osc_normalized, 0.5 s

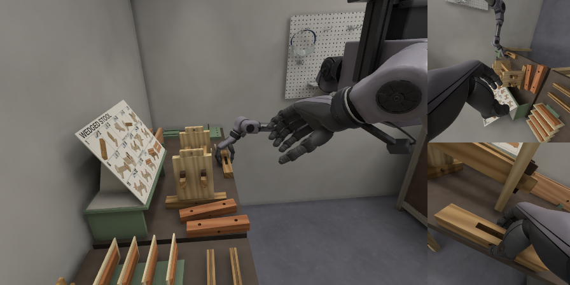R 498 -390 825, 4 26 -97, 99 -14 0, 37, tips 15 19 124, 23 70 125, 5 72 126, -13 72 122, -33 72 109. L 525 277 1204, 67 -25 -70, 35 94 0, 46, tips 15 -16 124, 23 -77 125, 5 -77 125, -14 -78 122, -35 -78 109. Base. Camera 734 663 1416, -15 -90 -40, -98 19 -5

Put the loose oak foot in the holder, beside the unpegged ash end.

[-0.010, -0.007, 0.225, 0.001, 0.001, 0.028, 0.53, -0.003, -0.004, 0.000, -0.001, 0.012, 0.006, 0.000, 0.000, 0.000, 0.000, 0.000, 0.000, 0.000, 0.000, 0.000, 0.000, 0.000, 0.000, 0.000, 0.000, 0.000, 0.04, 0.000, 0.000, 0.000, 0.000, 0.000, 0.000, 0.000, 0.000, 0.000, 0.000, 0.000, 0.000, 0.000, 0.000, 0.000, 0.000, 0.000, 0.000]
